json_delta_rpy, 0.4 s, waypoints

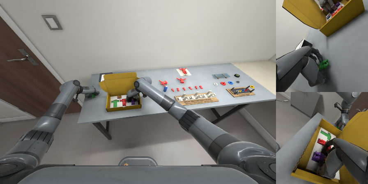R 557 46 10, -6 -5 -100, 3 100 -5, 10, tips 18 27 107, 25 63 108, 6 45 63, -14 43 56. L 624 392 1, 20 9 -98, -56 83 -4, 11, tips 17 -26 107, 25 -64 108, 6 -43 73, -13 -41 65. Base. Head 0 50. Camera 127 0 645, 64 0 -77, 0 -100 0

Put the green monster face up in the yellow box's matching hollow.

{"right": {"position": {"x": -0.1, "y": -0.6, "z": -1.9}, "rotation": {"roll": -0.2, "pitch": 0.1, "yaw": 0.0}, "grip": 0.00, "thumb": {"thumb_x": 1.0, "thumb_y": 2.9, "thumb_z": -1.8}, "index": {"index_x": -1.0, "index_y": -4.4, "index_z": -1.0}, "middle": {"middle_x": 0.0, "middle_y": 0.0, "middle_z": -0.1}, "ring": {"ring_x": 0.1, "ring_y": 0.1, "ring_z": 0.0}}, "left": {"position": {"x": 0.6, "y": -0.1, "z": 16.0}, "grip": 0.00, "thumb": {"thumb_x": 0.8, "thumb_y": -4.3, "thumb_z": -0.8}, "index": {"index_x": 0.0, "index_y": 4.3, "index_z": -1.0}, "middle": {"middle_x": 0.0, "middle_y": 0.0, "middle_z": -4.0}, "ring": {"ring_x": 0.0, "ring_y": 0.0, "ring_z": -4.0}}}
